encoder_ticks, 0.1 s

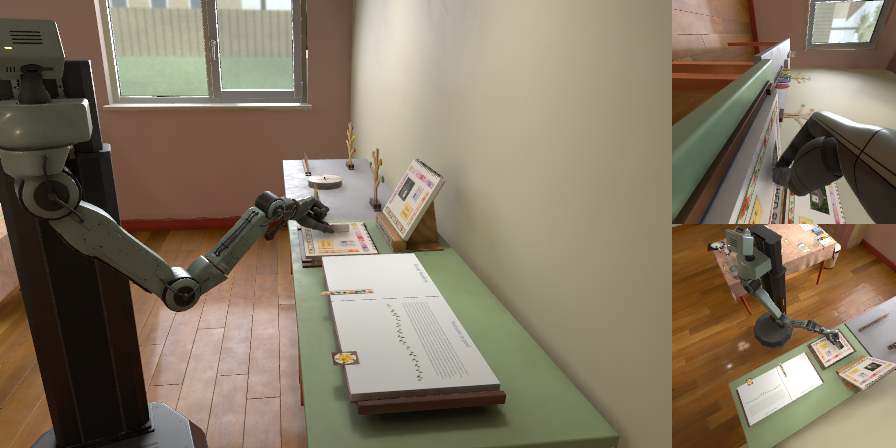R joints -102 33 96 15 -61 -71, -111 748 4, 19 80 -56, -92 34 18, 0, tips 20 46 149, 22 61 150, 8 54 76, -13 52 67. Torso joints 371. Base. Camera 1277 164 559, -86 38 -34, 40 92 1
886,2425,3140,2214,1359,1239,0,20,46,149,22,61,150,8,54,76,-13,52,67,371,0,0,2048

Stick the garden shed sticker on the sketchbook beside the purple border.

864,2454,3123,2149,1294,1231,0,21,52,147,23,56,148,8,54,76,-13,52,68,371,0,0,2048
